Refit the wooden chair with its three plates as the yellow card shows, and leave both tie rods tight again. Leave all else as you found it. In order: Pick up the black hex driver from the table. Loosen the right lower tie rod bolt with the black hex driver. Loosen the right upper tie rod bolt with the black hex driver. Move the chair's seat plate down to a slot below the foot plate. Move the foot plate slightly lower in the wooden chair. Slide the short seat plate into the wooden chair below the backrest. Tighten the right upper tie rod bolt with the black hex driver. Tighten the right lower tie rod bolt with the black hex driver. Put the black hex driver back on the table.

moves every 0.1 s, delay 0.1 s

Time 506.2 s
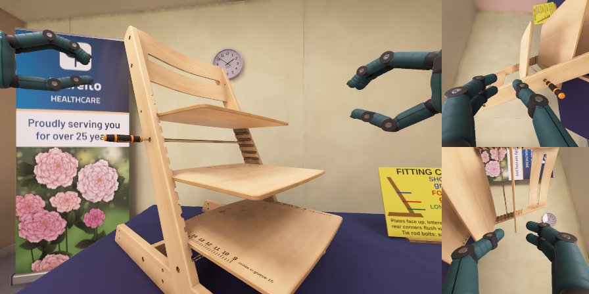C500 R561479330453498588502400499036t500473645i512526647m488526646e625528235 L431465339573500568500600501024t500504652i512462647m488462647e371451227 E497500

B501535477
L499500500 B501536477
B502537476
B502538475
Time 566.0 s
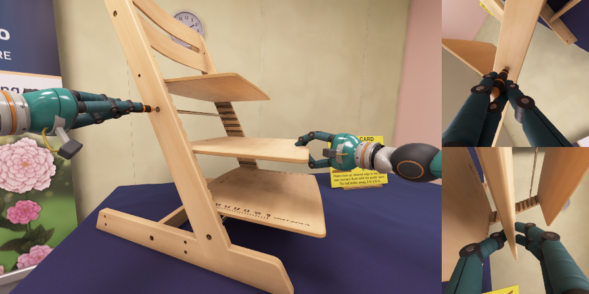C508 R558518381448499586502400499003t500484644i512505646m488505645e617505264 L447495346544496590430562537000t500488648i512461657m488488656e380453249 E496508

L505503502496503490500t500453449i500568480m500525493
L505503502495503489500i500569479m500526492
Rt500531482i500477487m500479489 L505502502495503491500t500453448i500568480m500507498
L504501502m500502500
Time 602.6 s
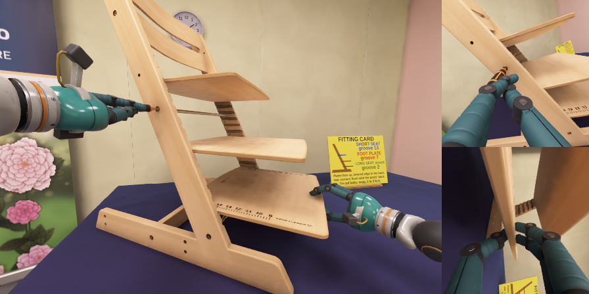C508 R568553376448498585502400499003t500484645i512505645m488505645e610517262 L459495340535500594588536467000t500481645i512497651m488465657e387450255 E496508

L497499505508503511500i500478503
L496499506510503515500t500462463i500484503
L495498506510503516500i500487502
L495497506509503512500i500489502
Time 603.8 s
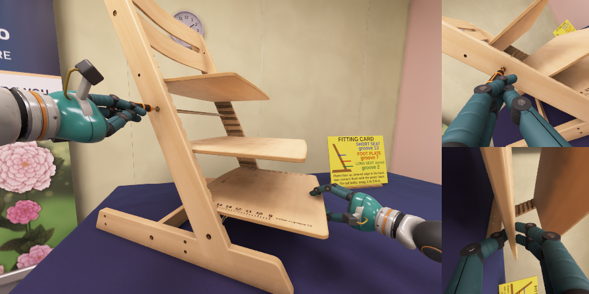C508 R568553376448498585502400499003t500484645i512505645m488505645e610517262 L458498341536499593569567474000t500478643i512494649m488492654e389450257 E496508

L491497506508501512500t500486490i500495501m500502499
Lt500491493i500494501m500500499
Lt500492494m500499499
Li500495502m500498499
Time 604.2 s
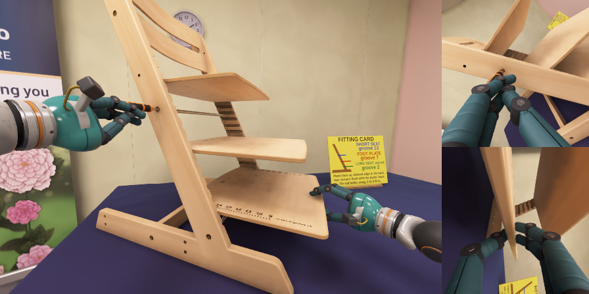C508 R568554376448498585502400499003t500484645i512505645m488505645e610517262 L458499341539497592556580479000t500478643i512493648m488493653e388451257 E496508

Lt500490493m500498499
L497498502t500489493i500494503m500495499
L500502499t500487491m500497499
L501502498i500495503m500497498
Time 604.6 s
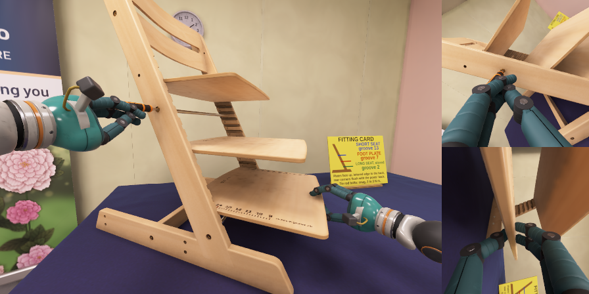C508 R568554376448498585502400499003t500484645i512505645m488505645e610517262 L458499341539496592556580479000t500478643i512494649m488493651e388452257 E496508

L500501499t500491494
Lt500492494m500497499
Lm500497499
Lt500493495
L498499498t500492495i500497501m500496500
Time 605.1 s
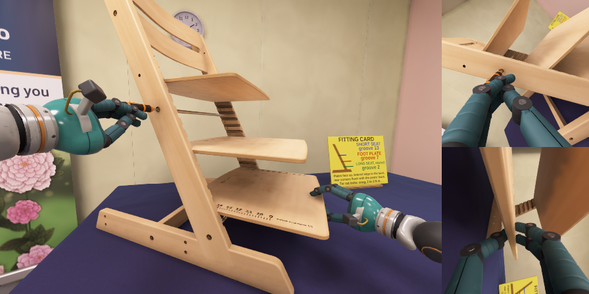C508 R568554376448499585502400499003t500485644i512505645m488505645e610517262 L458500341539496592557580480000t500476642i512492650m488493648e389452257 E496508

L497499495
L494499490
L492499484t500494495i500496501
L491499480e483506484
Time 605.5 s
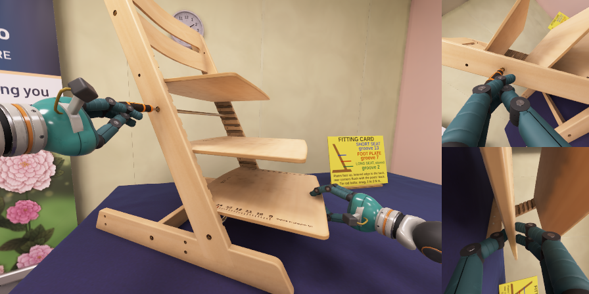C508 R568554376448498585502400499003t500485644i512505645m488505645e610517262 L457500338539496592557580480000t500476642i512492650m488492648e387452256 E496508

L491500479t500494496e481507481
L491499481498500496500t500493495
L494495485497500492500i500497500m500496501
L496494491494500486500
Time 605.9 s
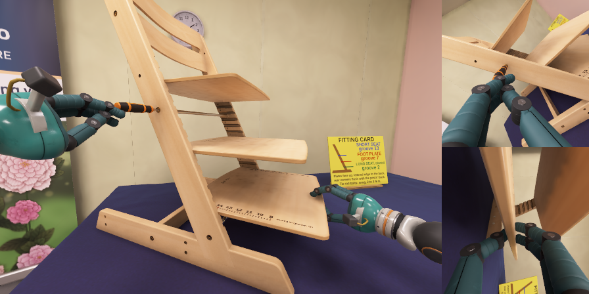C508 R568554376448499585502400499003t500485645i512505645m488505645e610517262 L453499329538496592560577479000t500475641i512491650m488492648e380454248 E496508

L497490496491500480500
L499489499488500475500i500497501
L500489500487500472500t500494496
L501490500487500471500e495498493
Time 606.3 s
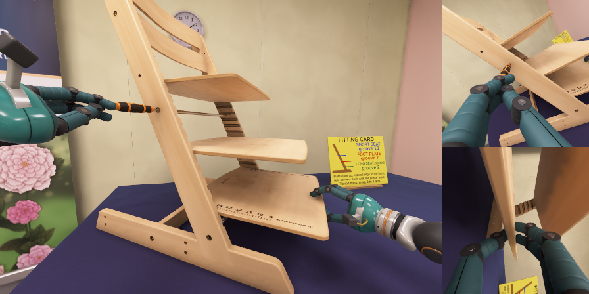C508 R568554376448499585502400499003t500485644i512505645m488505645e610517262 L452495327537497593581550469000t500475641i512491649m488491648e377454244 E496508

L501491500487500471500e498496495
L501492500487500471500e498497495
L500492500487500471500t500495496e497499494
L500495500488500473500e496501495
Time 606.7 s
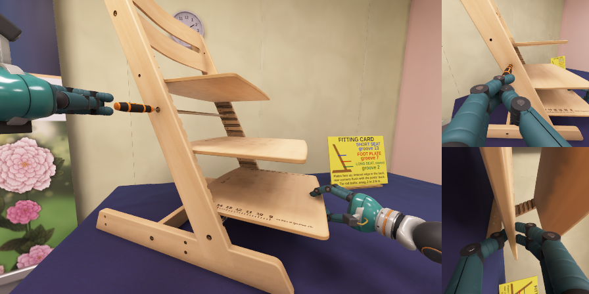C508 R568554376448499585502400499003t500485644i512505645m488505645e610517262 L452492327536500593593504464000t500475641i512491649m488491648e375453241 E496508

L500495500490500476500e496502495
L499495500493500482500t500494496
L499497501495500488500m500496501
L500499501497500494500
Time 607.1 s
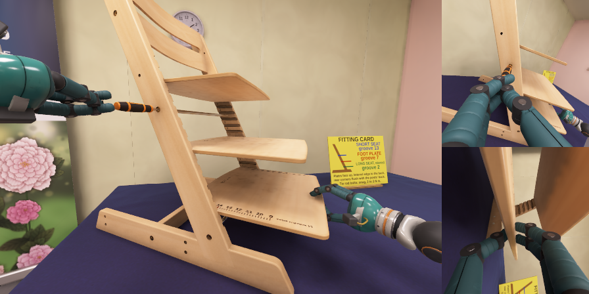C508 R568554376448499585502400499003t500485644i512505645m488505645e610517262 L452490327536501593589470466000t500475641i512491649m488491648e374454239 E496508

Li500496501
Lt500495496
hold
Lt500495496
hold
Lt500494496
hold
L501500500
hold
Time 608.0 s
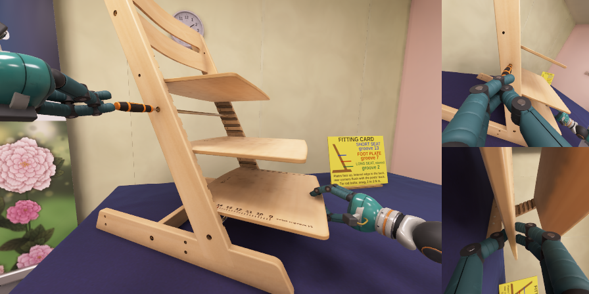C508 R568554376448499585502400499003t500485645i512505645m488505645e610517262 L452489327536502593588466466000t500474641i512490649m488491648e374454238 E496508

hold
Lt500495496i500492501m500492501
Lt500503501i500494501m500487502
Lt500530513i500478503m500473503
Lt500561516i500457500m500451499
Lt500592509i500436495m500444497
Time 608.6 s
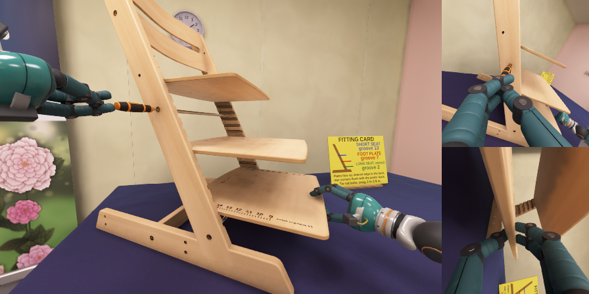C508 R568554376448499585502400499003t500485645i512505645m488505645e610517262 L452489327537502593588466466000t500475641i512490648m488489648e374454239 E496508

Lt500596506i500433494m500434495
Lt500570495i500458496m500458494
Li500482495
Lt500511495i500494499m500494499
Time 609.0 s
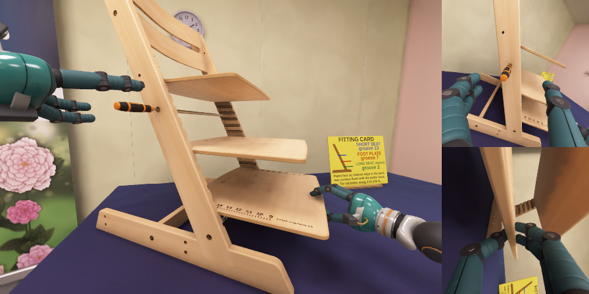C508 R568554376448499585502400499003t500485645i512505645m488505645e610517262 L452489327537502593588466466118t500565651i512430645m488430645e374454239 E496508

Lt500505497i500496500
Lt500510494i500502501m500502501
Lt500499500i500514502m500513502
Lt500501500i500515503m500514503
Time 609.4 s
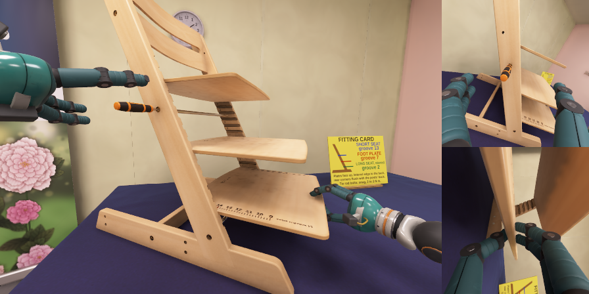C508 R568554376448499585502400499003t500485645i512505645m488505645e610517262 L452489327537502593588466466126t500576645i512424645m488424644e374454239 E496508

Lt500483507i500515502m500513502
Lt500468510i500514501m500512501
Lt500467509i500512500m500511500
Lt500467505i500510500m500509500
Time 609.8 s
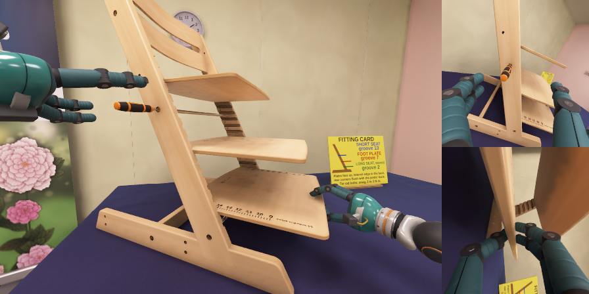C508 R568554376448499585502400499003t500485645i512505645m488505645e610517262 L452489327537502593588466466107t500565650i512442647m488440647e374454239 E496508

Lt500478501
Lt500484500m500503500
Lt500487498
Lt500487497
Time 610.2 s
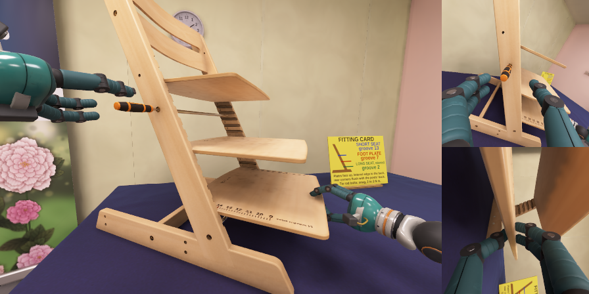C508 R568554376448499585502400499003t500485645i512505645m488505645e610517262 L452489327536502593588466466065t500532655i512451647m488448647e374454239 E496508

Lt500488496
Lt500488495
Lt500488494
L501499502t500488493
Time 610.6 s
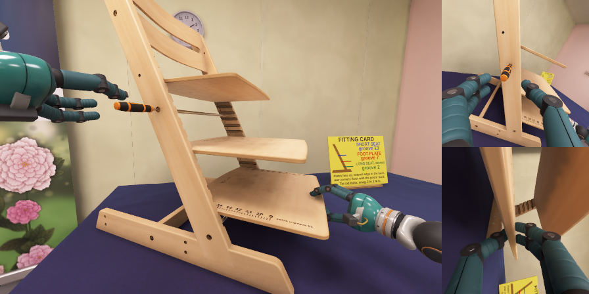C508 R568554376448499585502400499003t500485645i512505645m488505645e610517262 L452489327536502593588466466050t500517651i512452647m488449647e374454239 E496508

L502499505
L505499511500500499500
L507499516
L508499519
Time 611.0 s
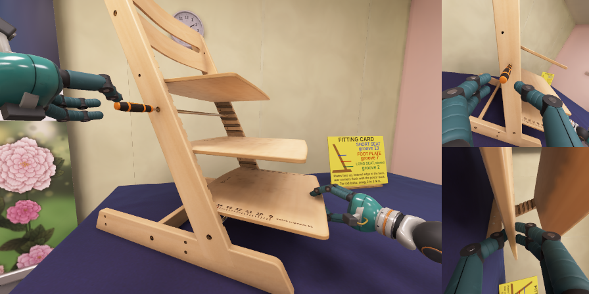C508 R568554376448499585502400499003t500485645i512505645m488505645e610517262 L453489330537501593588466466039t500506645i512452647m488449647e375454241 E496508

L508499520
L507500519
L505501516
L503501511
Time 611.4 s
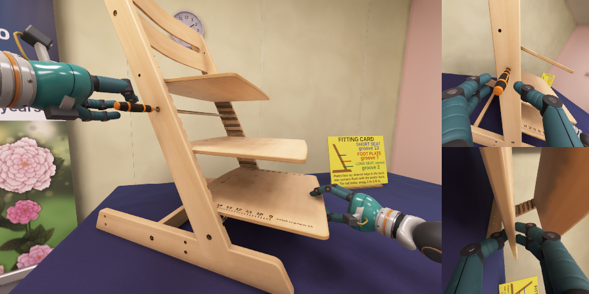C508 R568554376448499585502400499003t500485645i512505645m488505645e610517262 L457489338537501593588466466038t500506644i512452647m488449647e379455247 E496508

L502500507e505497505
hold
hold
hold
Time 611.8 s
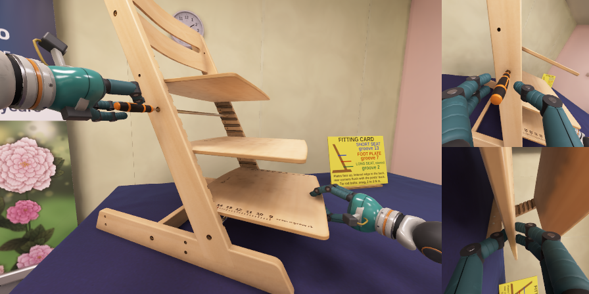C508 R568554376448499585502400499003t500484645i512505645m488505645e610517262 L458489342537501593588466466038t500506644i512452647m488449647e381454250 E496508

hold
L500501501
L500502501
hold
hold
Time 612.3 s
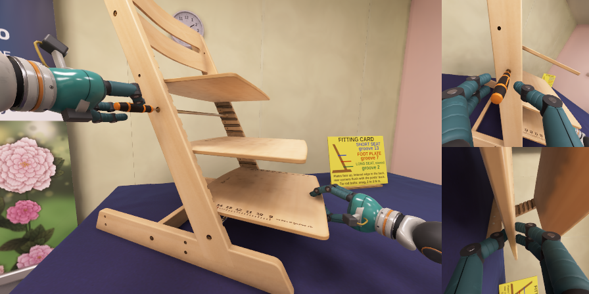C508 R568554376448499585502400499003t500485645i512505645m488505645e610517262 L458490342537501593588466466038t500506644i512452647m488449647e381455250 E496508

hold
Lt500497500i500503501m500502501
Lt500488499i500510504m500510505
Lt500470495i500525508m500526509
Lt500462489i500532508m500537508
Lt500467487i500531504m500533504
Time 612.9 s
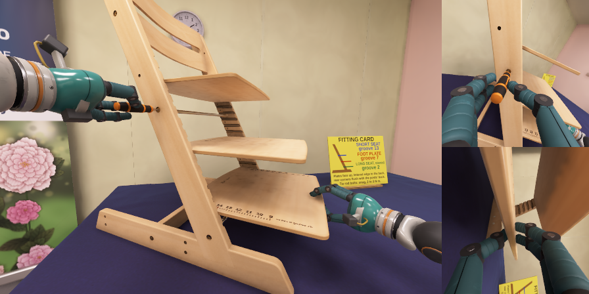C508 R568554376448499585502400499003t500485645i512505645m488505645e610517262 L458489342537501593587466466012t500491645i512463653m488461654e381455250 E496508

hold
Lt500468480m500527499
L498501505t500466477i500527498m500530498
Lt500464476i500529497m500532497
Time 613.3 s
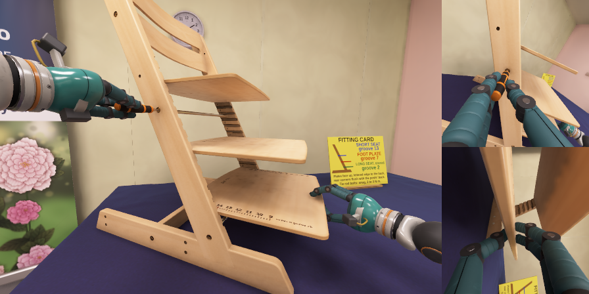C508 R568554377448499585502400499003t500484645i512505645m488505645e610517263 L458489341537501593588466466009t500490649i512466658m488462658e381455250 E496508

L499501505t500462473i500532496m500537496
L500500504t500459469i500535495m500540495
L501500504t500457467i500538494m500542494
Lt500454462i500541493m500545492
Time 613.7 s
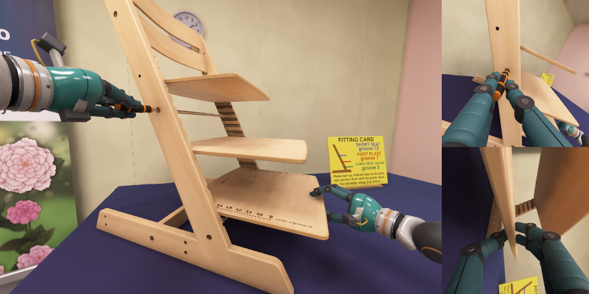C508 R568554376448499585502400499003t500484645i512505645m488505645e610517263 L458489341537501593587466465008t500490649i512466658m488462658e381455250 E496508

Lt500455463i500543492m500549491
Lt500453461i500546491m500551490
Lt500454461i500549489m500554488
L500501504500499502500t500453460i500551488m500557486
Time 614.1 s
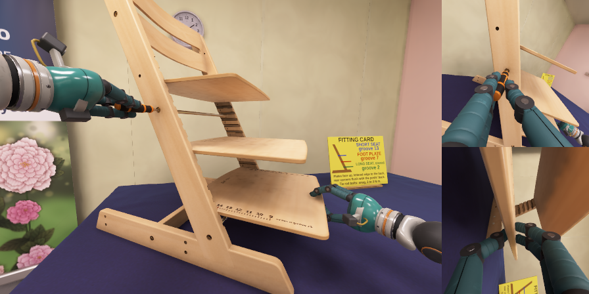C508 R568554376448499585502400499003t500484645i512505645m488505645e610517263 L458489341537501593587466465008t500489649i512466658m488463658e381455250 E496508

L500502504502498505500i500554486m500559485
L501502504504498508500t500451457i500556485m500562483
L501502504504498510500t500452457i500558483m500563482
L501502504503499508500t500451456i500561481m500563481
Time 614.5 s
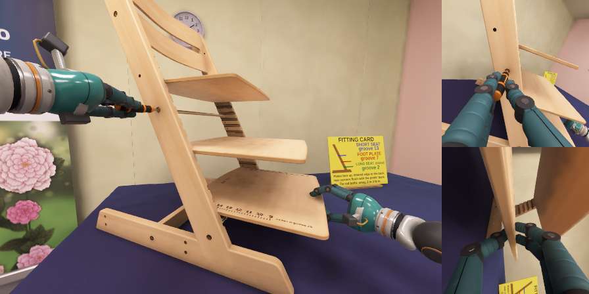C508 R568554376448499585502400499003t500484645i512505645m488505645e610517263 L458490341536500593590475465007t500490649i512467658m488465658e381455250 E496508

Lm500563480
Lt500450454i500561480
Lt500450456i500562479m500563479
Lt500449452m500564479
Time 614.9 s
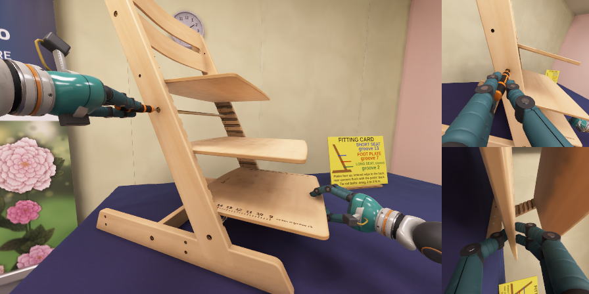C508 R568554376448499585502400499003t500484645i512505645m488505645e610517263 L458490341536500593591479464007t500491649i512468658m488466658e382455251 E496508

L501501504501499504500t500449453i500562478
L501501504503499508500t500448452
L501502504504499511500
L501502504505499511500t500448450
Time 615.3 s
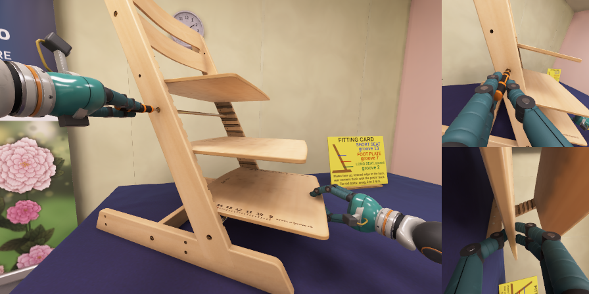C508 R568554376448499585502400499003t500484645i512505645m488505645e610517263 L458491341536500593592485465006t500491649i512469658m488468658e382454251 E496508

L501501504504499509500t500448453
Lt500447450
L501500504501500504500t500447451
Lt500447450
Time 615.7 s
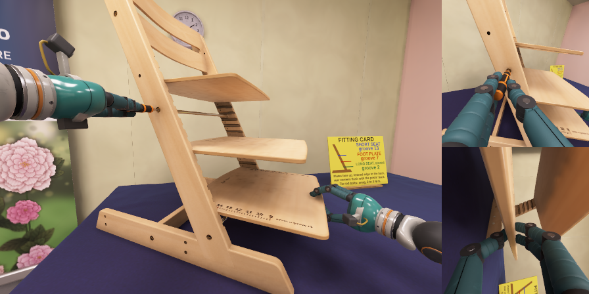C508 R568554376448499585502400499003t500484645i512505645m488505645e610517263 L458491341535500594593493465006t500492650i512469658m488469658e383454251 E496508

Lt500447452
L502500503502499505500t500446450
L502501503504499509500t500447452
L501502504505500512500t500446450
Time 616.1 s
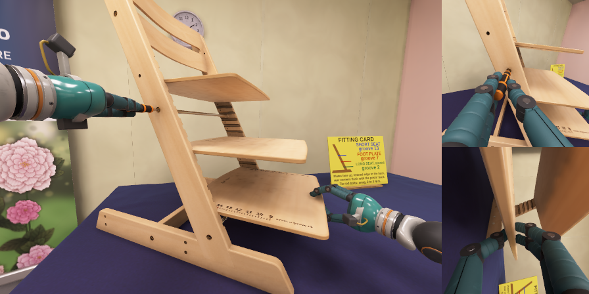C508 R568554376448499585502400499003t500484645i512505645m488505645e610517263 L458491341535500594594496465006t500492650i512469658m488469658e383454252 E496508

L501502504505500512500t500447452
L502501503505500510500t500446450e506495505
L502500503503500507500t500447452
Lt500446450
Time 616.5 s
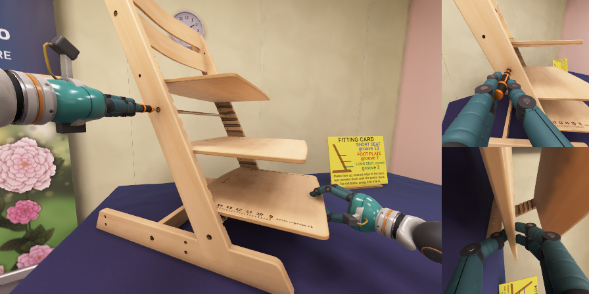C508 R568554376448499585502400499003t500484645i512505645m488505645e610517263 L458492341536498593593508465007t500493650i512468658m488470658e384453252 E496508

Lt500447452
Lt500446450
L502500503502500505500t500447452
L501501504504500509500t500446450
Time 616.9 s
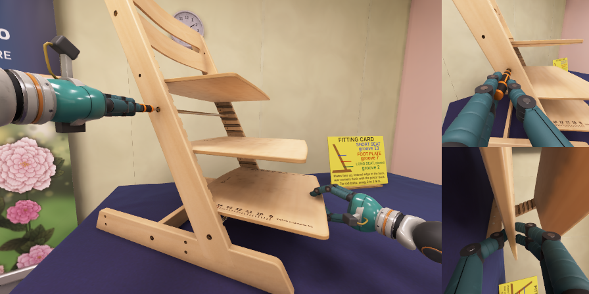C508 R568554376448499585502400499003t500484645i512505645m488505645e610517262 L458492341536499593593509465007t500493650i512468658m488470658e384453252 E496508

L501502504505500512500t500447452
L501502503506499513500t500446450
L502501503505499511500t500446452
Lt500446449
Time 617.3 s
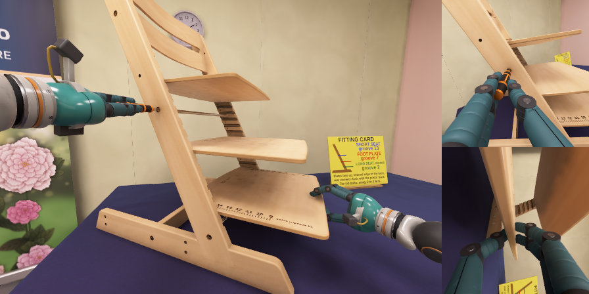C508 R568554376448499585502400499003t500484645i512505645m488505645e610517263 L458493341535498594591522466007t500493650i512468658m488471658e385452253 E496508

Lt500446452
Lt500446449m500559479
Lt500446452
L502500503502500506500t500445449
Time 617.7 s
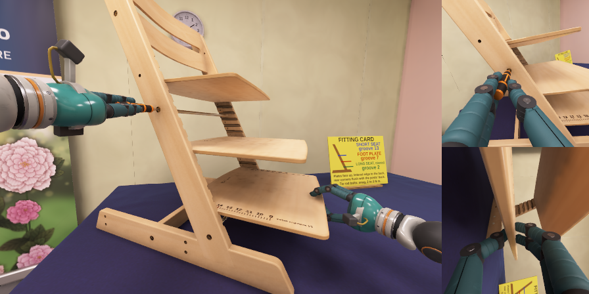C508 R568554376448499585502400499003t500484645i512505645m488505645e610517262 L458493341535498593591523466007t500493650i512468658m488471658e385452253 E496508

L501501504504500510500t500446452
L501501504506500513500t500445449
L501501504506500513500t500446452
L502500503505500511500t500445449
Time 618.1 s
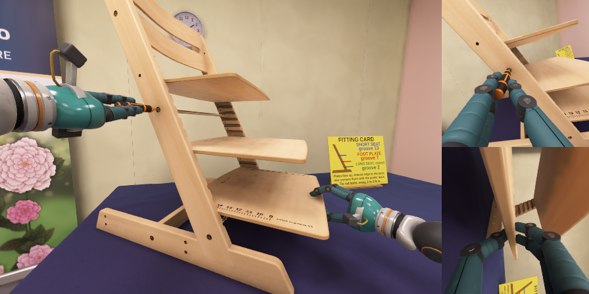C508 R568554376448499585502400499003t500484645i512505645m488505645e610517263 L457494341536497593588534467007t500494650i512468658m488472658e385452254 E496508

L502499503t500445451
Lt500445449
Lt500445451
Lt500445449
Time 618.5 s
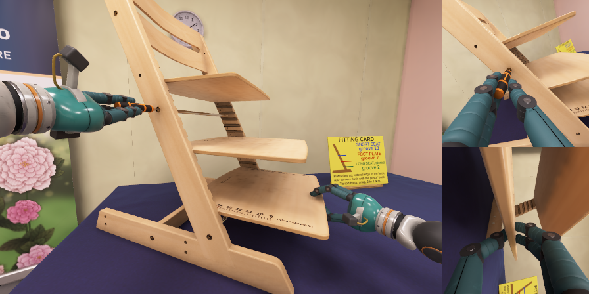C508 R568554376448499585502400499003t500484645i512505645m488505645e610517262 L457494341536497593586541468006t500494650i512467658m488474658e385452254 E496508

L502498502t500445451
L501499502500500500500t500445449
L500500501500500499500t500445451
Lt500445449
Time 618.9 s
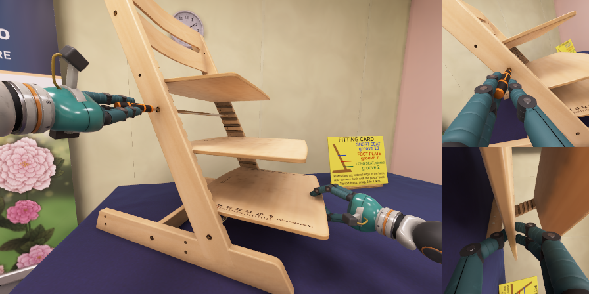C508 R568554376448499585502400499003t500484645i512505645m488505645e610517262 L457494341536497593586540468006t500494651i512468658m488475658e385452254 E496508

Lt500445451
Lt500445449
Lt500445451
Lt500445449
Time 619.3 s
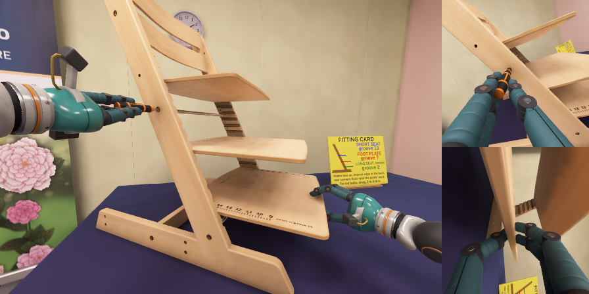C508 R568554376448499585502400499003t500484645i512505645m488505645e610517262 L457494341536497593586540468006t500494651i512468658m488475658e385452254 E496508

Lt500445451
Lt500471483i500506500m500498500
Lt500504501i500478497m500473498
Lt500512503i500474496m500473498
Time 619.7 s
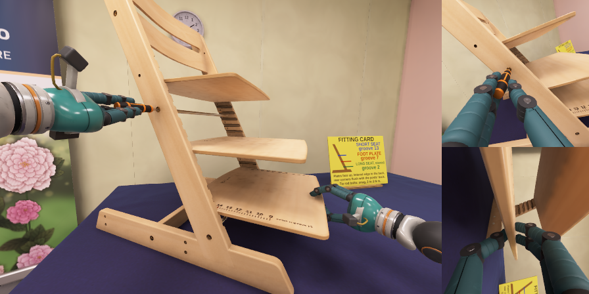C508 R568554376448499585502400499003t500485645i512505645m488505645e610517262 L457495341537497593586540468008t500493650i512464658m488471658e385452254 E496508

L499498502t500513503i500476495m500473496
Li500493498m500485497
Li500494497m500490497
Li500491496m500490497
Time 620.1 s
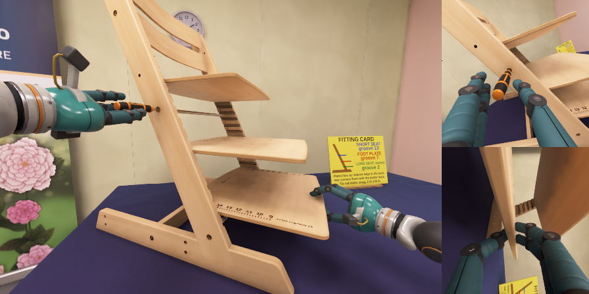C508 R568554376448499585502400499003t500485645i512505645m488505645e610517262 L457494341536497593586540468043t500504653i512443654m488446655e385452254 E496508

Li500490496m500490497
Li500493496m500490497
Li500497497m500490497
Li500500498m500490496
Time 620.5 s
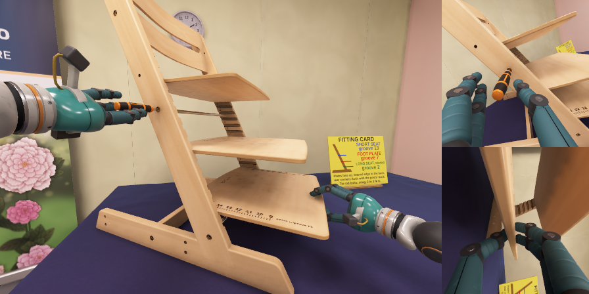C508 R568554376448499585502400499003t500485645i512505645m488505645e610517262 L457494341536497593586540468051t500505653i512435650m488439653e385452254 E496508

Li500503499m500490496
Li500506500m500490496
L500499500i500507500m500490496
L502498500i500507499m500490496
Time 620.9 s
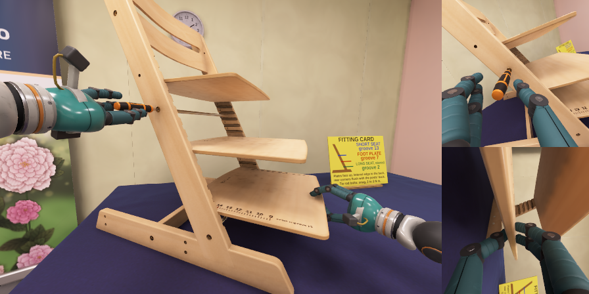C508 R568554376448499585502400499003t500485645i512505645m488505645e610517262 L457494341536497593586540468053t500505653i512439649m488431651e385452254 E496508

L503498499i500507499m500490495
Li500507499m500491495
Li500508499m500491495
Li500506499m500490495
